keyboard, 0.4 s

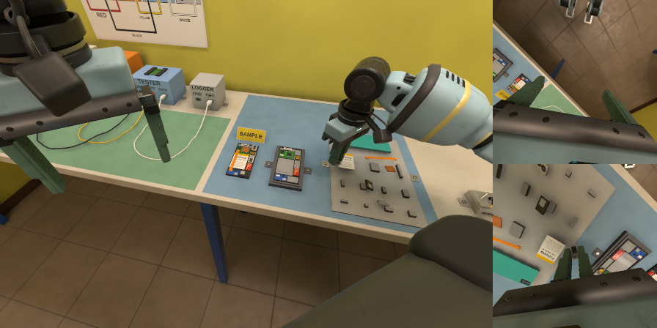R 233 397 418, 0 100 0, -83 0 -55, 13. L -162 191 190, 0 100 0, -91 0 -42, 110. Base. Camera 454, 0 71 71, 100 0 0

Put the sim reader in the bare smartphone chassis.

R> a71 f7 w15 e36 x4
